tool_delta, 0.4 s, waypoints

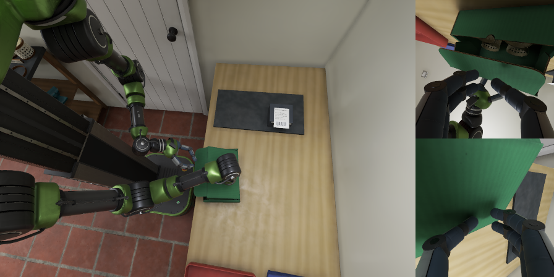R 13 940 222, 1 84 54, 1 -54 84, 19, tips 0 -19 146, 12 17 146, -12 17 147. L -152 906 226, 77 41 -48, 43 23 87, 18, tips 0 18 145, 12 -17 146, -12 -17 146. Base. Camera 1881, -8 93 35, 100 9 0

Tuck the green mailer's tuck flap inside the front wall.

R501498501500500500504t500495501i500500500m500500500 L518500535504499502499t500500500i500500500m500500500 B500500500
